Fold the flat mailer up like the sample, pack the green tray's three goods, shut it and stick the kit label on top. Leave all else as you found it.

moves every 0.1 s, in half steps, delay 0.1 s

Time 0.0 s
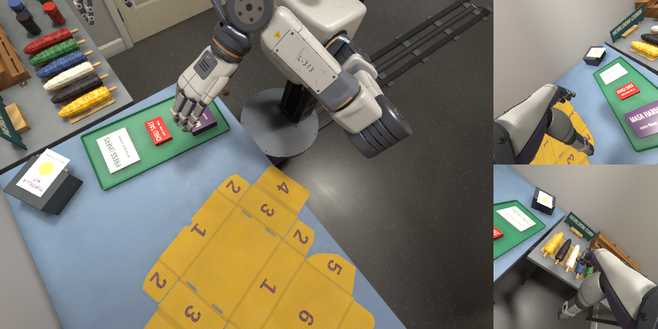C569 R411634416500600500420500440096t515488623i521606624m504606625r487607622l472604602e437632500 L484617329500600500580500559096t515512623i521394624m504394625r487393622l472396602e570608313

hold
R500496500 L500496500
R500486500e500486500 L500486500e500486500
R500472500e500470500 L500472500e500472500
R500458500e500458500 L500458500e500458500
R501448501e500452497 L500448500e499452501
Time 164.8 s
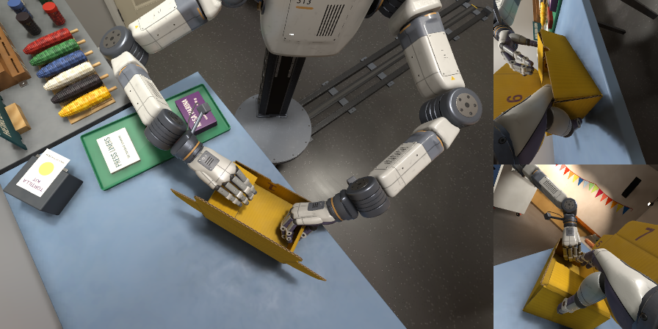C569 R503663298537590476574456450096t518491624i521604625m504603625r487604622l472603603e423643389 L544679269480577440592493461004t512462623i521443624m504442624r487437620l472441608e635633339

R560500480488500484500t499510503
R567502493488500481500t500519506
R569502507488500478500t502527509 Lt505477491i499507498m500505498
R569502516490500480500t506535513
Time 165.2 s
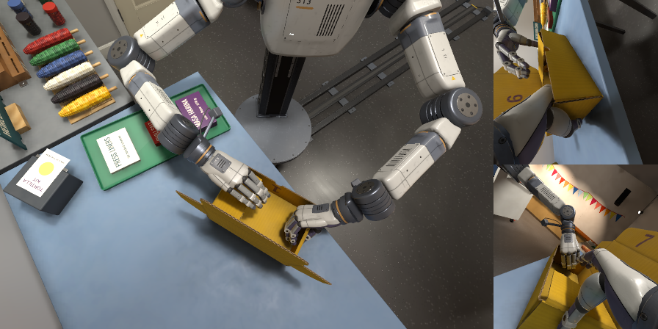C569 R512661296544585470570447453096t510470614i521604625m504603625r487604622l472603603e427648385 L547679267479577440592494460004t512463623i521444623m504443624r487437620l472441608e636633339

R560504516489500483500t509540514
R550506511491500484500t511544514
Rt512547515
Rt513548515
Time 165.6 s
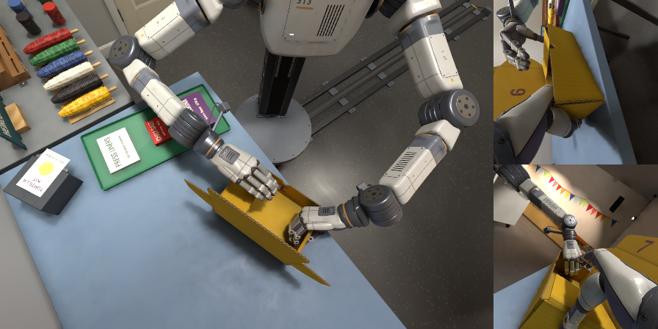C569 R517660301547582467568442455096t509469613i521604625m504603625r487604622l472603603e427650388 L548679267474579445591501459004t511463623i521445624m504442624r487437620l472439609e637636340

R526508487
R519506482498500491500t514547515 Ll500501500
R505504473500500494500
R490498468503500497500t512547514
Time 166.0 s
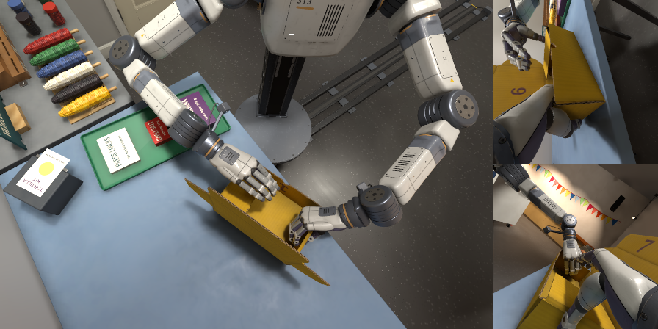C569 R516660299546583469569444454096t516469614i521604625m504603625r487604622l472603603e427649387 L548679267474579445591502459005t511463623i521445624m504442624r487437620l473438609e637636340

R473486470504500502500
R461472478507500507500t505545513e492472485
R447460492509500510500t503543511 Lt506476490i500506497l500501500
R433452507512502513500t502538509
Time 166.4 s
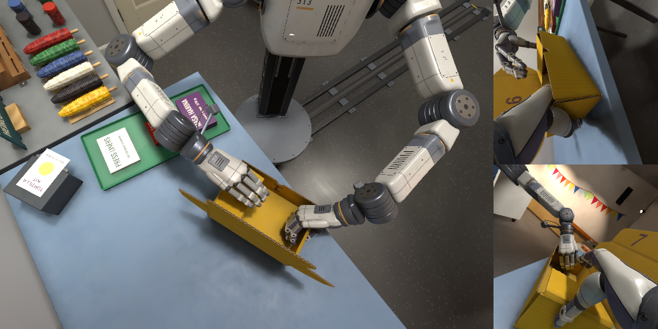C569 R506656296539588474574453451096t517486622i521604625m504603625r487604622l472603603e425644385 L546679268476578442591497458004t512463623i521443624m504443624r487437620l472440609e636634339

R418460520512502516500
R408480530513502518500t501517502
R405506532512500516500t498498500
R416524530509500513500t496481497
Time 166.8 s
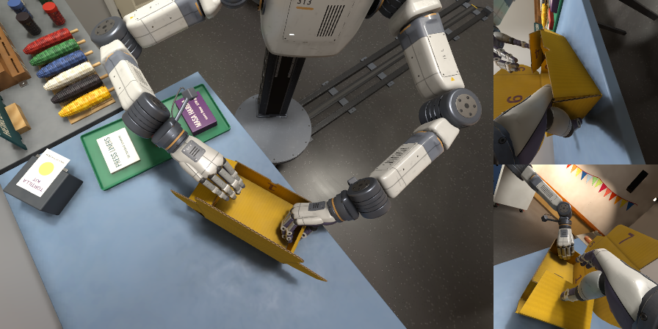C569 R491651301530593480577464448074t520515628i521604625m504603625r487604622l472603603e421636389 L544679269480578440592494461004t512462623i521443624m504442624r487437620l473440609e635633339

R441528521505500509500t496477496 L499514499
R463526512504500504500t497482496
R483514505
R494508500
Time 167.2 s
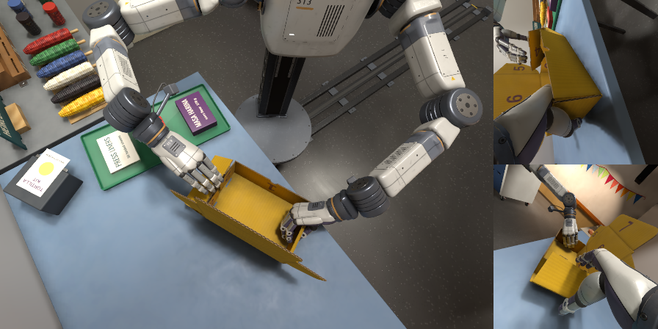C569 R480656305525595484579470447096t516492624i521604625m504603625r487604622l472603603e417630398 L544679269480577440592493461004t512462623i521443624m504442625r487437620l473440609e635633339

hold
R500502497
hold
Lt506479491m501507497
hold
R500500497
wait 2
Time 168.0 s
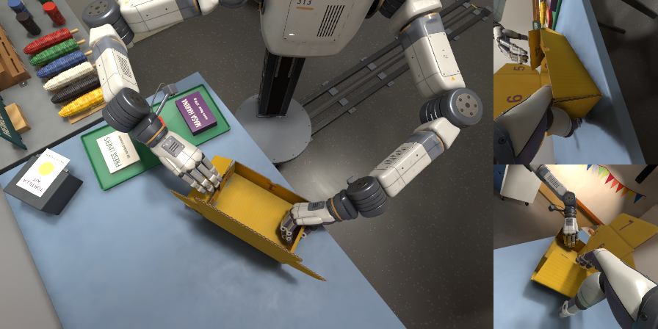C569 R480656306525595484579470447096t515490624i521604625m504603625r487604622l472603603e417630398 L544679269480577440592493461004t513462623i521443624m504442624r487437620l473440609e635633339

R499502499
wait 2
R501506501496500493500
R501512504489502483500
R501520504483502475500
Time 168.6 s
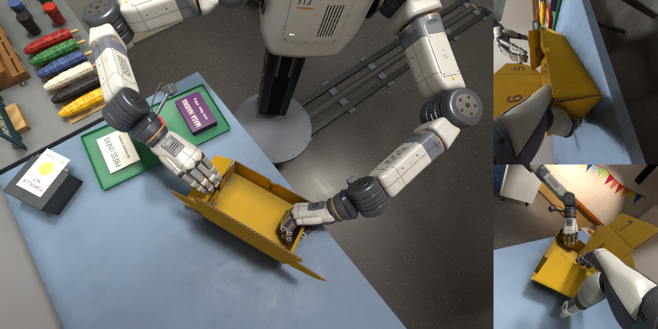C569 R480656306526595483579468447096t515490624i521604625m504603625r487604622l472603603e416630399 L544679269480577440592493461004t513462623i521443624m504442624r487437620l473440609e635633339

R503526500479500471500e494494532
R509530495479500468500e500518524
R512528489479502468500e511554517
R518522487480502472500e519578512
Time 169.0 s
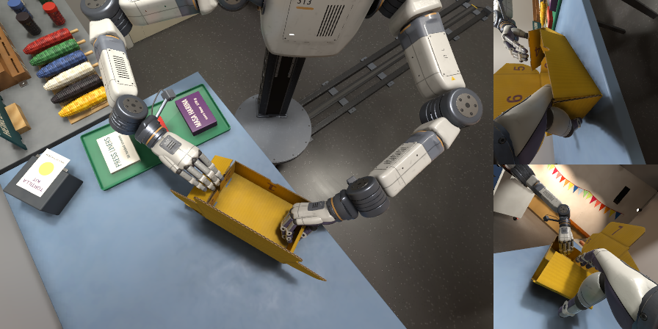C569 R482660306544585471570447452096t515490624i521604625m504603625r487604622l472603603e415629405 L544679269480577440592493461004t513462623i521443624m504442624r487437620l473440609e635633339

R522512485484500477500e524578505
R523500484489500485500e519552494
R523490484e512526486
R526482484499500499500e505508482
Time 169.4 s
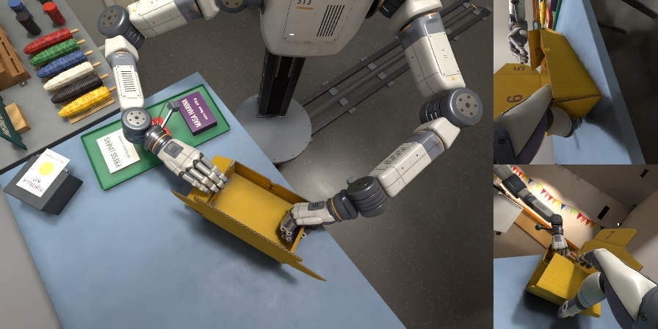C569 R487661303557572461560431459096t515490624i521604625m504603625r487604622l472603603e419644406 L544679269480577440592493461004t513462623i521443624m504442624r487437620l473440609e635632339

R526478484t500503501i500499500r500495500l500496502e502500479
R526482484500500497500i500498501m500498500r500498500l500498501e504502478
R525484483499500496500i500494500m500495500r500496500l500497502e507506480
R525490483497500494500t500501500i500494500r500496500
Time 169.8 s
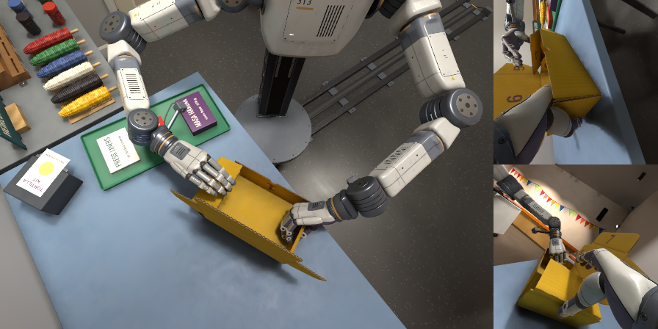C569 R492657300558572461559430459096t515491624i521602625m504603625r487601622l472600604e420644402 L544679269480577440592493461004t513462623i521443624m504442624r487437620l473440609e635632339

R523496484496500496500i500490500m500490500r500490500l500495503 Lt507479491
R520502487i500489500m500488500r500489500l501490504
R516504488i500488500m500488500r500489500l500490504
R509506492501500501500t500503501i500496500m500494500r500495500
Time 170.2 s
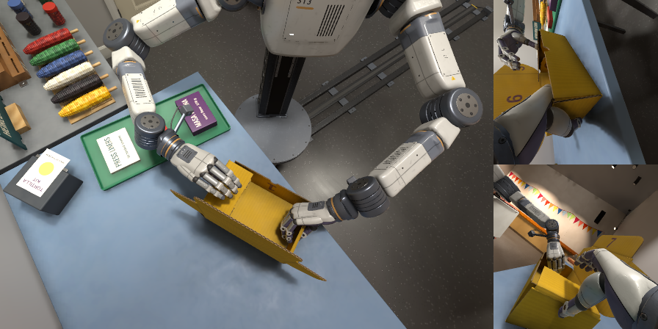C569 R496656298559569459557428461087t515490624i521592626m504593625r487592622l472595607e422647399 L544679269480577440592493461004t513462623i521443624m504442624r487437620l473440609e635632339

R502510496503500503500t500511502i500501500m500502500l500498501
R499510499504500504500
R499510499505500506500t500512501i500498500m500501500r500497500l500497500
R500506497504500504500l500497500
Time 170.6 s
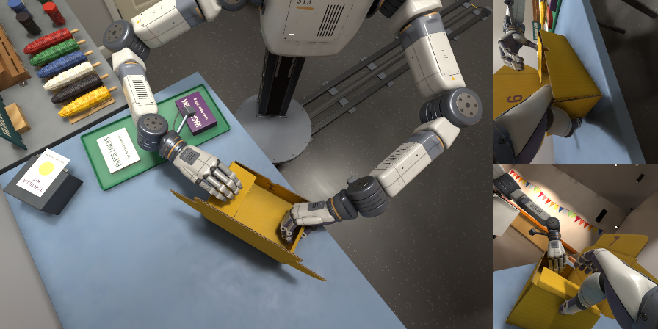C569 R497658298558572461559430459076t515498625i521588626m504590625r487587622l472589609e422646398 L544679269480577440592493461004t513462623i521443624m504442624r487437620l473440609e635632339

hold
Rt500505500i500498500m500498500r500498500l500499500
Rt500506500i500498500m500497500r500498500l500498500
Ri500498500r500497500
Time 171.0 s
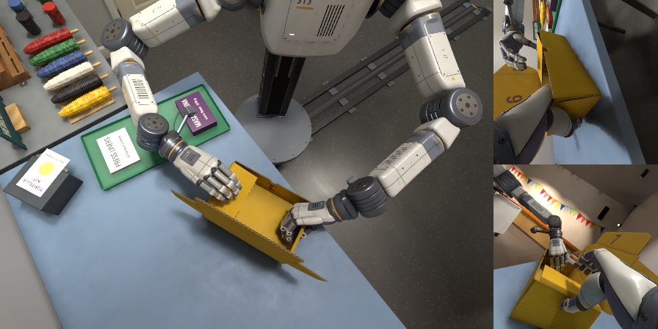C569 R497658298556573462560432458070t515502625i521584626m504588625r487584622l473586609e421645398 L544679269480577440592493461004t513462623i521443624m504442624r487437620l473440609e635633339

Rt500506500i500497500m500497500r500497500l500497500
Rt500507500i500497500m500497500r500497500
Ri500497500r500497500l500497500
Rt501507500i500497500m500497500r500497500l500497500
Rt501508500i500497500m500497500r500497500l500497500
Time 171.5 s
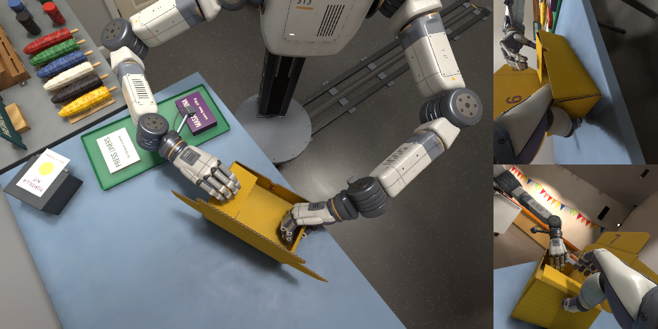C569 R497658298556573462560432458063t514504625i521581626m504584626r488580622l473582609e421645398 L544679269480577440592493461004t513462623i521443624m504442624r487437620l473440609e635633339

Ri500497500m500497500r500497500l500497500
R503502497501500501500t501508500
R504506496505500509500
R506508495511500515500m500499499
R506510495515500519500t501506500
